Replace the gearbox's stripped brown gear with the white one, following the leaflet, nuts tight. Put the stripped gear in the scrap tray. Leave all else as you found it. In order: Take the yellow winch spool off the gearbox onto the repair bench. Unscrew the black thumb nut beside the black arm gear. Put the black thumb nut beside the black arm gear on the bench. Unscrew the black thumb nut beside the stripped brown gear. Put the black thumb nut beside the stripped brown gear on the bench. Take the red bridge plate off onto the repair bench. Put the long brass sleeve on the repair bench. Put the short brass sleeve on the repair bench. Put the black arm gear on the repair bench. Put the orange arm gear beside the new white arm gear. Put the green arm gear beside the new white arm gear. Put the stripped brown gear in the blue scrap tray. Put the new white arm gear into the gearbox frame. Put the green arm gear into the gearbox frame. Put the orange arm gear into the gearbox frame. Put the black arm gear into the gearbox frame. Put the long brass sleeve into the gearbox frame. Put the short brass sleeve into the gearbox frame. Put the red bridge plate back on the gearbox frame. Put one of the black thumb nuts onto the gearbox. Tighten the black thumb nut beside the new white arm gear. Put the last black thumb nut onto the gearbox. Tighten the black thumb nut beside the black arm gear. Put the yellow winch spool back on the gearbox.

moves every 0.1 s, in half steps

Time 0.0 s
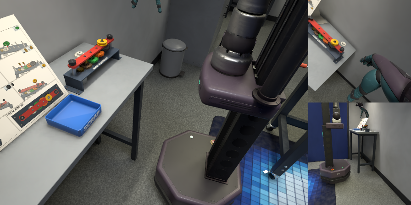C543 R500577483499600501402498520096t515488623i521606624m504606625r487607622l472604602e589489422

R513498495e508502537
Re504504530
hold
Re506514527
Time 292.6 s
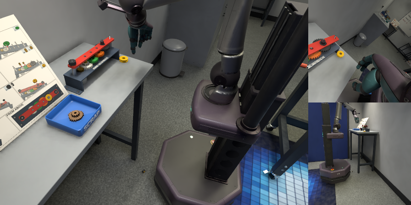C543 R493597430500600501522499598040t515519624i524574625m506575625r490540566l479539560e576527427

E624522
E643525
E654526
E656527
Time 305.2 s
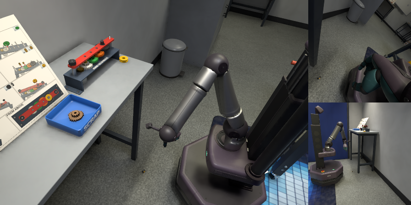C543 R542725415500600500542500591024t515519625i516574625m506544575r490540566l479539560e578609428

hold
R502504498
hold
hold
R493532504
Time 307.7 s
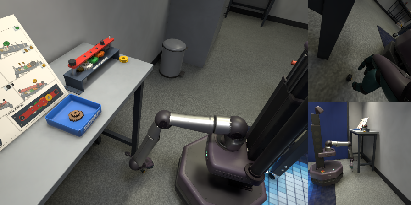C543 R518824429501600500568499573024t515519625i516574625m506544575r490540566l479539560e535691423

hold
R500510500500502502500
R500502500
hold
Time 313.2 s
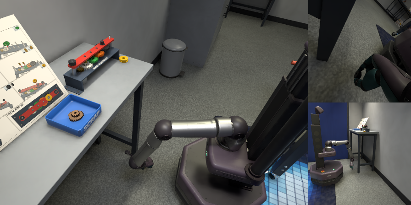C543 R518821430500600500569500572009t514531624i515564625m507545563r490543556l478542551e534688404

Re511520426
R500498498e514524428
R507476494500496500500e513494436
R520446488500492500500e511456445
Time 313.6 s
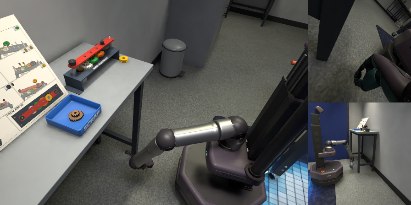C543 R519820429500600500568500573009t514531624i515564625m507545563r490543556l478542551e537689391

R532414479500486500500
R543394473500482500500
R549382469502480500500
R553376469502480500500
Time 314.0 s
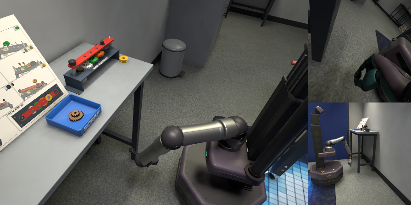C543 R525802425500600500561500579009t514531624i515564625m507545563r490543556l478542551e540672381

R551374469502480500500e545374462
R549372469500480498500e553374471
R547372472500478498500e561376477
R543372473500478498500e571378479
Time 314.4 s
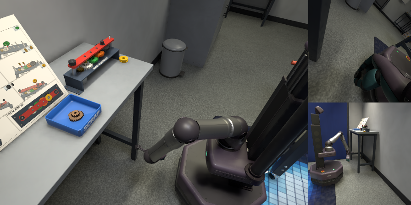C543 R533780420500600500551500586009t514531624i515564625m507545563r490543556l478542551e549650374

R539370473502478500500e579380488
R534368477502476500500e587382496
R528368480502474500500
R523366481500474500500
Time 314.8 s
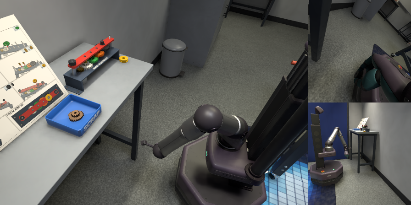C543 R539758417500600500538500592009t514531624i515564625m507545563r490543556l478542551e565630372

R515366485500472500500
R510364488500470500500
R502362491502470500500
R497362495502470500500
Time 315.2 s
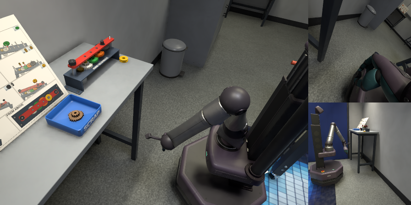C543 R540735415500600500522500598009t514531624i515564625m507545563r490543556l478542551e584612377

R493362495502470500500
R489364496502468500500
R483370497502464500500
R482380500502458500500
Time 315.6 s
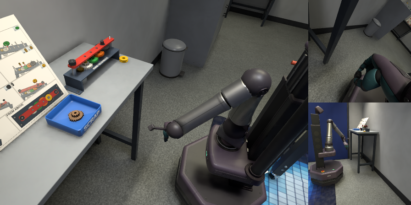C543 R538713414500600500503500600009t514531624i515564625m507545563r490543556l478542551e603600391

R480388502500454500500
R478394503500452500500
R476396503500452500500
R474398501502452500500
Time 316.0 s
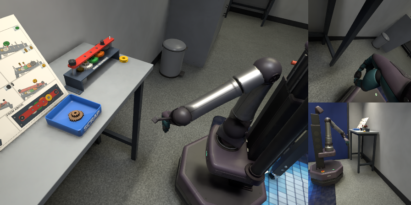C543 R534695415500600499475501597009t514531624i515564625m507545563r490543556l478542551e616596405

R474398503502452502500
R474400503502452502500
R474402503500452500500
R476408503500454500500
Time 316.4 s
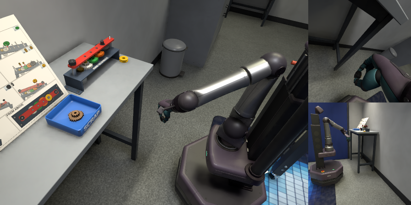C543 R530678416500600500450500586009t514531624i515564625m507545563r490543556l478542551e626596416

R484432501500466500500
R492462502
R498486498
hold
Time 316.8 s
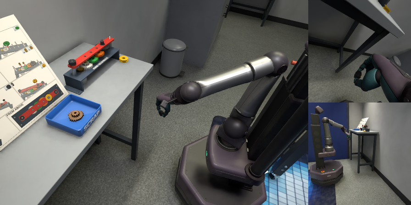C543 R528671416500600500440500580009t514531624i515564625m507545563r490543556l478542551e630597420

R502500498
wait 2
R502496498e492492491
R502486498e492482491
R502476498e492472491
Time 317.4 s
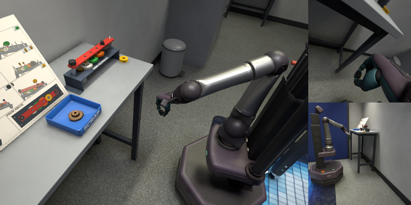C543 R528670416500600500440500580009t514531624i515564625m507545563r490543556l478542551e630596420

R502464498e492460491
R502454498e492452491
R502444498e494446491
R504438497e494444491
